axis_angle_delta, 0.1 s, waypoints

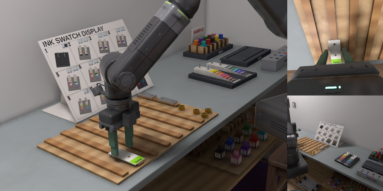R 233 538 42, 0 0 -100, 37 -93 0, 47. Base. Camera -626 911 566, 82 -43 -37, -48 -88 -4

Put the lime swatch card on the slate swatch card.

position: 0.0 0.0 -0.6
base: 0.0 -0.1 0.0
